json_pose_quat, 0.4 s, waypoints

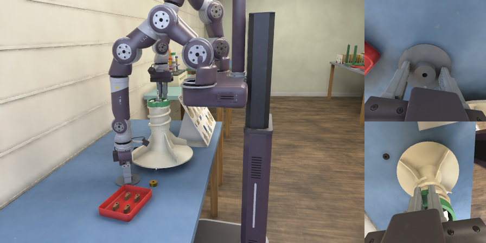R 280 -27 289, 1 0 -100, -100 -6 -1, 13. L 350 245 19, -1 -1 -100, 50 -86 0, 56. Base. Camera -159 1135 548, 28 -92 -29, -96 -28 -4
{"right": {"position": [0.280, -0.027, 0.289], "rotation": [0.005, -0.727, 0.687, -0.001], "gripper": 0.013}, "left": {"position": [0.350, 0.245, 0.019], "rotation": [0.002, 0.966, 0.260, -0.004], "gripper": 0.056}, "base": [0.000, 0.000, 0.000]}

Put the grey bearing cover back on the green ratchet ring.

{"right": {"position": [0.281, -0.027, 0.289], "gripper": 0.032}, "left": {"position": [0.350, 0.246, 0.019], "gripper": 0.000}}
